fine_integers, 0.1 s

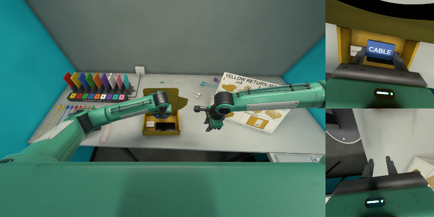R 411 -244 153, -1 0 -100, 100 0 -1, 35. L 517 6 92, 20 0 -98, 2 -100 1, 74. Base. Head 0 55. Camera 127 -2 732, 57 0 -82, 0 -100 0
41120,-24439,15277,-22165,-22184,46,3536,51668,610,9215,31186,306,3195,7377,0,0,0,13,9616

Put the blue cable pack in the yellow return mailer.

41137,-24411,15270,-22173,-22194,70,3536,52568,719,5325,31277,279,3182,7154,2,-8,4,13,9614
